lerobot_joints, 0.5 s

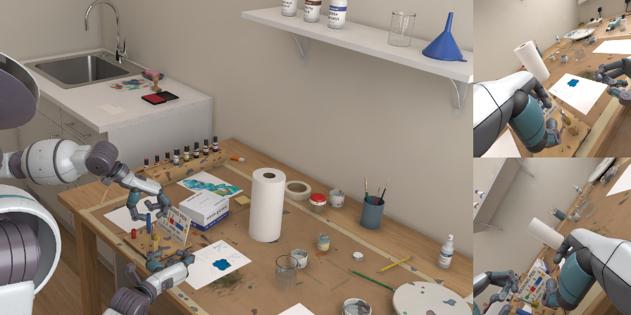R joints 14 5 -18 123 8 -22 84, 615 17 858, 53 85 -4, 85 -53 -5, 21, tips 24 29 133, 25 87 135, 8 55 93. L joints 64 56 -43 124 52 -61 31, 651 161 886, 4 -17 -99, -89 44 -11, 13, tips 24 -35 133, 26 -82 135, 9 -55 92. Torso joints 421. Base. Camera -171 -1099 1854, 61 66 -44, 75 -66 5
{"right_j1.pos": 14.1, "right_j2.pos": 5.5, "right_j3.pos": -17.5, "right_j4.pos": 123.2, "right_j5.pos": 8.1, "right_j6.pos": -21.5, "right_j7.pos": 84.2, "right_grip.pos": 18, "right_thumb_x.pos": 24.1, "right_thumb_y.pos": 29.3, "right_thumb_z.pos": 133.3, "right_index_x.pos": 25.2, "right_index_y.pos": 87.3, "right_index_z.pos": 134.9, "right_middle_x.pos": 8.4, "right_middle_y.pos": 54.6, "right_middle_z.pos": 92.9, "left_j1.pos": 64.3, "left_j2.pos": 56.3, "left_j3.pos": -43.3, "left_j4.pos": 124.2, "left_j5.pos": 51.9, "left_j6.pos": -61.3, "left_j7.pos": 31.3, "left_grip.pos": 11, "left_thumb_x.pos": 23.8, "left_thumb_y.pos": -34.7, "left_thumb_z.pos": 133.0, "left_index_x.pos": 25.9, "left_index_y.pos": -81.9, "left_index_z.pos": 135.1, "left_middle_x.pos": 8.8, "left_middle_y.pos": -54.6, "left_middle_z.pos": 92.4, "t1.pos": 421.4, "forward.pos": 0.0, "left.pos": 0.0, "turn_left.pos": 0.0}

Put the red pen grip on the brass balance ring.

{"right_j1.pos": 14.1, "right_j2.pos": 5.4, "right_j3.pos": -17.5, "right_j4.pos": 123.2, "right_j5.pos": 8.1, "right_j6.pos": -21.6, "right_j7.pos": 84.2, "right_grip.pos": 18, "right_thumb_x.pos": 23.9, "right_thumb_y.pos": 29.2, "right_thumb_z.pos": 133.3, "right_index_x.pos": 25.3, "right_index_y.pos": 87.4, "right_index_z.pos": 134.9, "right_middle_x.pos": 8.4, "right_middle_y.pos": 54.7, "right_middle_z.pos": 92.8, "left_j1.pos": 54.5, "left_j2.pos": 58.4, "left_j3.pos": -36.1, "left_j4.pos": 128.3, "left_j5.pos": 40.0, "left_j6.pos": -59.5, "left_j7.pos": 54.5, "left_grip.pos": 11, "left_thumb_x.pos": 23.7, "left_thumb_y.pos": -34.2, "left_thumb_z.pos": 133.0, "left_index_x.pos": 25.8, "left_index_y.pos": -82.0, "left_index_z.pos": 135.2, "left_middle_x.pos": 8.8, "left_middle_y.pos": -54.7, "left_middle_z.pos": 92.5, "t1.pos": 421.2, "forward.pos": -0.1, "left.pos": 0.0, "turn_left.pos": 0.0}
